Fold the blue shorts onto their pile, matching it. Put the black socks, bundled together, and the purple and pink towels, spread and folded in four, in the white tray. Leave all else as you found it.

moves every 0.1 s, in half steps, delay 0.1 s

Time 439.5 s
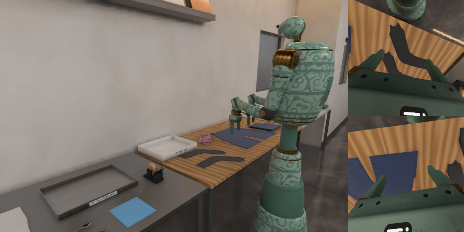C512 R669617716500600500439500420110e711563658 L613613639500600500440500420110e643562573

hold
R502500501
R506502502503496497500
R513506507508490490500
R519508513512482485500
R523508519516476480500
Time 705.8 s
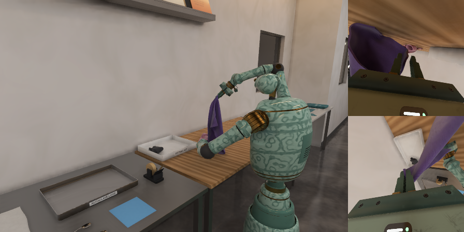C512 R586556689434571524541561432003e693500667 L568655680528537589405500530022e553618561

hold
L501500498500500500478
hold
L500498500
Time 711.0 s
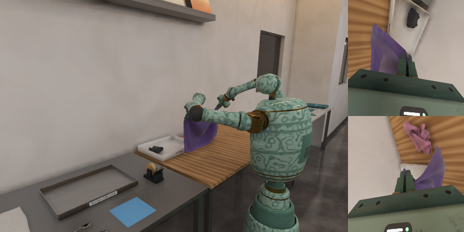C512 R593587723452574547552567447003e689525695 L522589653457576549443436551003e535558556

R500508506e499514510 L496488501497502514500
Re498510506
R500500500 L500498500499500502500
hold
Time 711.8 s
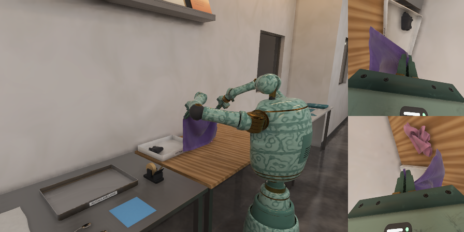C512 R593588724452574548552567447003e689527697 L522588653453574548448433553003e535557557

hold
hold
hold
R501498498501500498500
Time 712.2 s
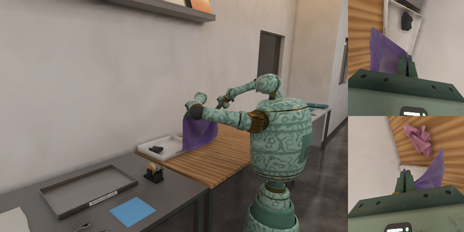C512 R593588724452574548552567447003e689527697 L522588653453574548448433553003e535557557

hold
hold
hold
hold
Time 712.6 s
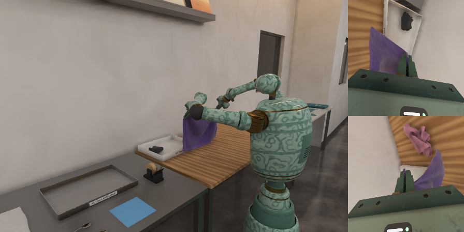C512 R593588724453574548552567447003e688527696 L522588653453574548448433553003e535557557

hold
hold
hold
hold
hold
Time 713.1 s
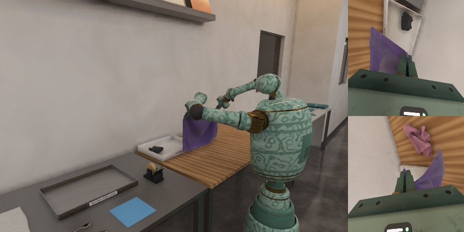C512 R593588724453574548552567447003e688527696 L522588653453574548448433553003e535557557

hold
hold
hold
hold
hold
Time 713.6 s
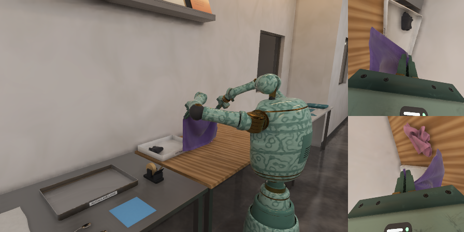C512 R593588724453574548552567447003e688527696 L522588653453574548448433553003e535557557

hold
hold
hold
R509498493503492499500 L507500492498500499500
R516498484504486499500e530516513 L516500484497500497500
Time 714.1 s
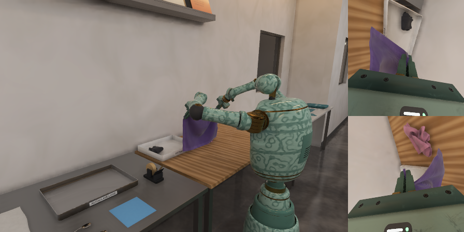C512 R593588723452574547554567449003e689527697 L522588653453575547447433553003e535557556

R523498478505480498500e542526519 L523498476496500494500
R529500472506474496500e548534521 L529498472494502494500
R530500468508472496500e553534519 L530500468491502495500
R532500469508472496500e551528512 L530502468492500493500
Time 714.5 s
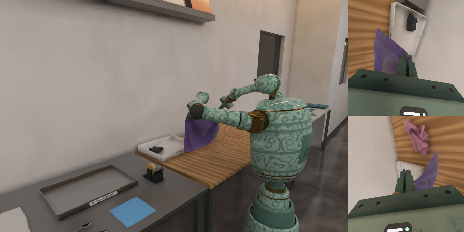C512 R599588717446573541563568463003e700534701 L528588647457579544445438556003e535555553

R532500471506472496500 L530500468492500493500
R530500470506472496500 L530500468492500493500
R530500468508470496500 L530500468492500493500
R530500468508472496500 L530500470492500493500
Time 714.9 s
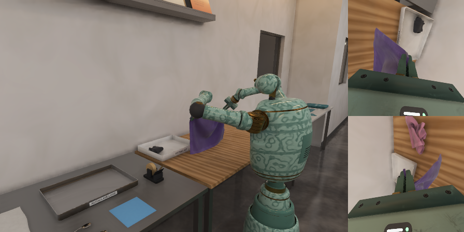C512 R606588711439573533571568481003e710539702 L535588640461583540442444559003e536552550

R530500470506472496500 L532500471492500493500
R530502470506472494500 L530500468492500493500
R530502470506472494500 L530502468493500491500
R530500468508472496500 L530500470493500491500
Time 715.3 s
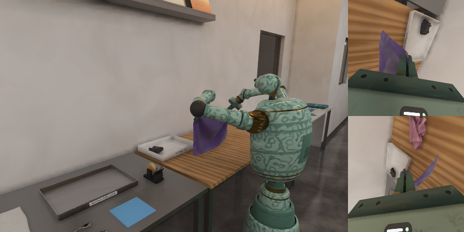C512 R612588704436573523576566501003e719543701 L541589633465587535439451562003e536550547

R530502468508470496500 L530500470492500493500
R530502470506470496500 L530500470492500493500
R529500472506472496500 L530500470492500493500
R530500470507472498500 L530502470492500493500
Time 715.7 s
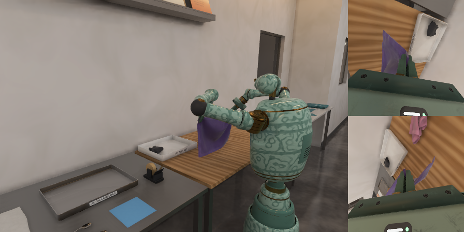C512 R619589697434574513575563521003e727548700 L548589627470590530436457564003e537547544

R530502468506472500500 L530500468492500493500
R530502470504470499500 L530500470492500493500
R528502469504470499500 L530500470492500493500
R528502469504470499500 L530502470493500491500
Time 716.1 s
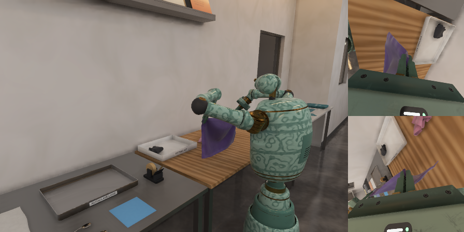C512 R625589691432574501568562539003e734555698 L554589620475593525435464567003e537545541

R530502470506470502500 L528502469493500491500
R530502470506470502500 L528502469492500493500
R530502470504470499500 L530502470494500494500
R528502469504470499500 L530502470494500494500
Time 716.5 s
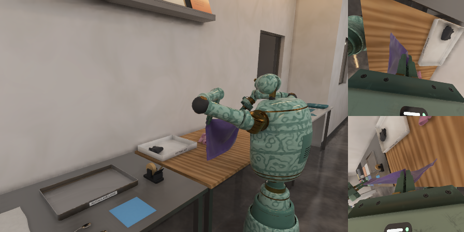C512 R632590684433573489557560556003e740560696 L561590614480596521433471568003e538543539

R528502469506472500500 L530502470492500493500
R529502472506472500500 L529502472492500493500
R529504472504470501500 L529502472492500493500
R529504472504470501500 L527504471493500491500
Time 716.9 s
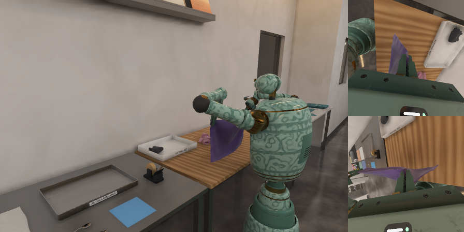C512 R638590678436573477542558569003e744565693 L567591608484598516431478569003e539542537

R529502472506470500500 L527504471493500491500
R527502471504472499500 L527502471492500493500
R523502478504478499500 L523502476493500495500
R515502486502484501500 L516500484495500496500
